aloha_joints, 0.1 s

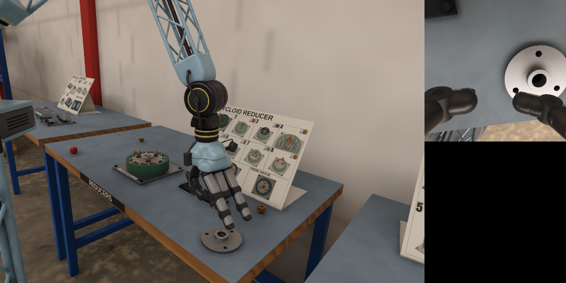R joints 77 43 -18 115 32 23 27, 42 -602 74, 0 -6 -100, -84 -54 3, 36, tips 0 -31 158, 30 119 162, 0 28 160, -30 125 157. Torso joints 571. Camera -582 -553 432, 95 -8 -29, -7 -100 5
[1.350, 0.750, -0.310, 2.007, 0.555, 0.407, 0.479, 0.23, 0.000, -0.031, 0.158, 0.030, 0.119, 0.162, 0.000, 0.028, 0.160, -0.030, 0.125, 0.157, 0.571]

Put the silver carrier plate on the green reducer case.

[1.413, 0.809, -0.323, 1.901, 0.504, 0.491, 0.415, 0.24, 0.000, -0.031, 0.158, 0.030, 0.122, 0.159, 0.000, 0.028, 0.161, -0.030, 0.124, 0.157, 0.571]
